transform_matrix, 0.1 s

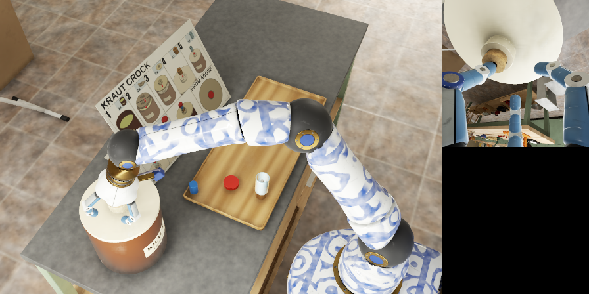R 633 166 1103, 31 8 -95, -34 94 -3, 62, tips 0 -39 147, 34 20 146, -34 19 146. Base. Camera 154 560 2068, 27 -54 -80, -90 -43 -2
matrix: -0.889 -0.340 0.306 0.633 -0.333 0.940 0.077 0.166 -0.313 -0.034 -0.949 1.103; gripper: 0.062; thumb: 0.000 -0.039 0.147; index: 0.034 0.020 0.146; middle: -0.034 0.019 0.146
base: 0.000 0.000 0.000

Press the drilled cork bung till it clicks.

matrix: -0.889 -0.340 0.306 0.634 -0.333 0.940 0.076 0.166 -0.313 -0.034 -0.949 1.094; middle: -0.033 0.019 0.146
